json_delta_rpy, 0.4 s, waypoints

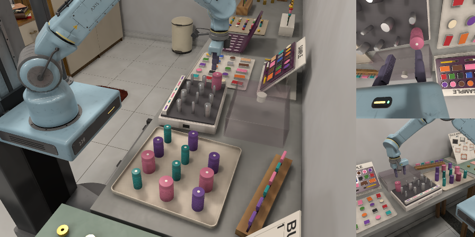R 504 391 164, 0 0 -100, -6 100 0, 45. Camera 692 -574 633, -26 75 -61, 94 33 0

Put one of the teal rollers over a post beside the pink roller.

{"arm": {"position": {"x": -36.0, "y": -142.2, "z": -11.1}, "rotation": {"roll": 0.0, "pitch": 0.1, "yaw": 0.0}, "grip": 0.48}}
